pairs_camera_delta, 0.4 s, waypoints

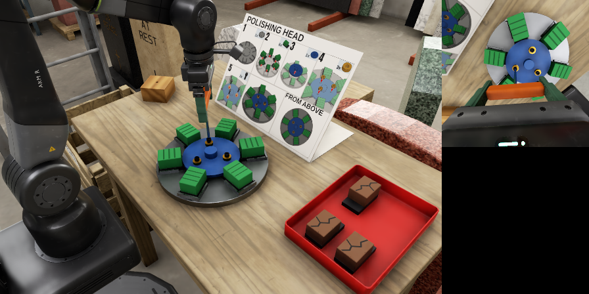R -38 -104 863, 8 78 63, -9 63 -77, 95. Base. Camera 631, -6 -77 -64

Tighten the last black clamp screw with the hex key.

position x=+1 y=+7 z=+6 rotation rx=-0.3 ry=-3.0 rz=-2.3 grip=-10
